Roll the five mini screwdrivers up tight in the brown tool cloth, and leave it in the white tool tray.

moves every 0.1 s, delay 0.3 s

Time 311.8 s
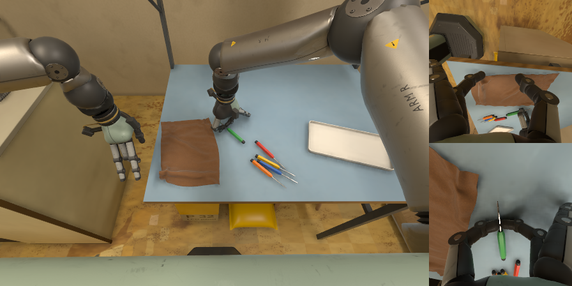C555 R510644369504600503576495564000t500490629i523600631m500507631r477603629e555533321 L441628333517598500499500600054t500536645i523399631m500464647r477398629e373538289

Rt500503498i500494505m500495497r500494505
Ri500494504r500494505
Ri500495503m500496498r500494505
Ri500496502r500493505
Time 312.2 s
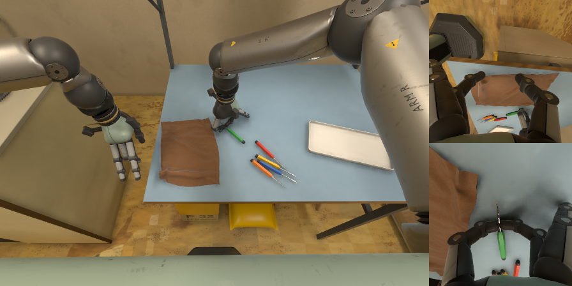C555 R510644369504600503576495564000t500489629i523597634m500506630r477598633e555533321 L441628333517598500499500600054t500536645i523399631m500464647r477398629e373538289

R501499499i500493504r500496502
R501496499
R501492499500501500500i500493504r500496502
R501488499500504500500i500494504r500493504
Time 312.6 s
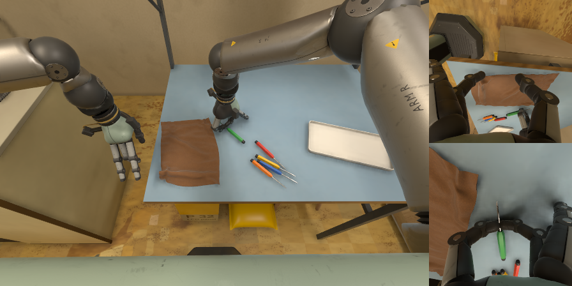C555 R510644369504600503576495564000t500490628i523592637m500505630r477592638e555533321 L441628333517598500499500600054t500536645i523399631m500464647r477398629e373538289

R500485498500508500500i500495503r500493504
R499485497500513501500r500494504
R499486495500516500500
R498490493500518500500
